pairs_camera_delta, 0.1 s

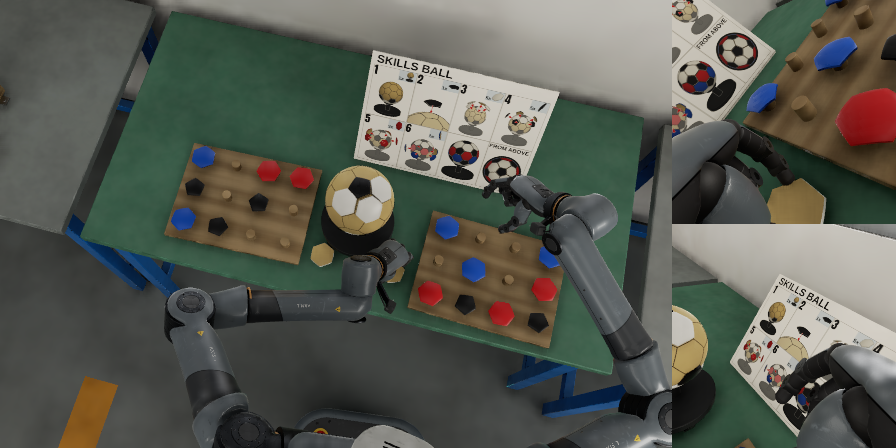R 331 -29 1366, -41 39 82, -24 -92 31, 40, tips 17 7 124, 27 85 125, 6 44 75, -13 40 67. L 132 107 1578, -1 32 95, -70 68 -23, 31, tips 16 -14 123, 26 -78 125, 6 -45 63, -13 -42 57. Base. Camera 2334, 0 -33 -95

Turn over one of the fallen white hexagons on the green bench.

R: position x=+0 y=+0 z=+0 grip=+1 thumb thumb_x=+0 thumb_y=+0 thumb_z=+0 index index_x=+0 index_y=+0 index_z=+0 middle middle_x=+0 middle_y=+0 middle_z=+0 ring ring_x=+0 ring_y=+0 ring_z=+0 | L: position x=+0 y=+1 z=+2 grip=-15 thumb thumb_x=+1 thumb_y=-8 thumb_z=-1 index index_x=-1 index_y=+7 index_z=-1 middle middle_x=+0 middle_y=+0 middle_z=+0 ring ring_x=+0 ring_y=+0 ring_z=+0 | base forward=+0 left=+0 turn_left=+0.0
